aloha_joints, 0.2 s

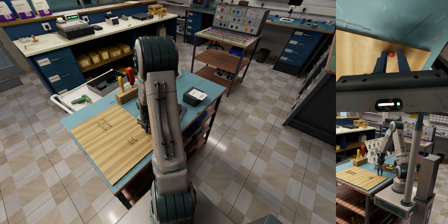R joints 34 30 9 124 -10 26 50, 427 -185 29, 0 0 -100, -92 -39 0, 23. Torso joints 550. Base. Camera -18 93 704, 51 -49 -70, -69 -72 0
[0.601, 0.529, 0.158, 2.162, -0.183, 0.463, 0.871, 0.21, 0.550, 0.000, 0.000, 0.000]

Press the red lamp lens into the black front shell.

[0.588, 0.537, 0.146, 2.164, -0.190, 0.448, 0.882, 0.21, 0.550, 0.000, 0.000, 0.000]
